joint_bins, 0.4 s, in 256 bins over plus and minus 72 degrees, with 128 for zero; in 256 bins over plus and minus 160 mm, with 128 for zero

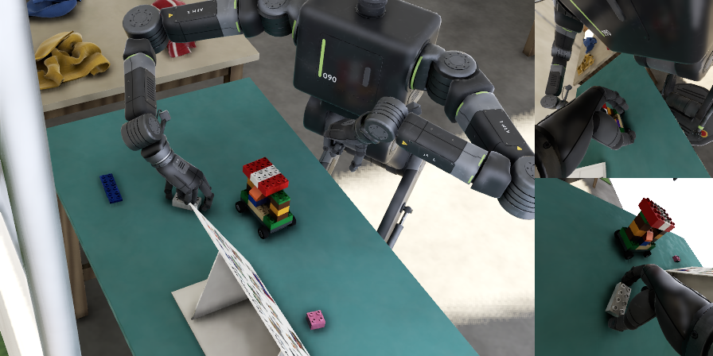R joints 65 60 -81 98 111 -66 -80, 384 -233 20, 0 0 -100, -29 96 0, 77, tips 15 1 125, 23 93 125, 6 93 126, -10 40 66, -21 39 59. L joints 87 52 -77 141 110 -65 -29, 220 82 203, 0 0 -100, 41 91 0, 44, tips 15 -17 124, 23 -76 126, 7 -77 125, -10 -40 66, -21 -40 59. Torso joints 260. Base. Camera 1445 511 1341, -65 -33 -69, -52 85 8

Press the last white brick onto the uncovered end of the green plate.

128 128 128 128 128 128 128 169 128 133 128 128 121 129 128 121 128 128 128 128 128 128 128 128 128 128 128 128 128 128 116 128 128 128 128 128 128 128 128 128 128 128 128 128 128 128 128 128 128 128
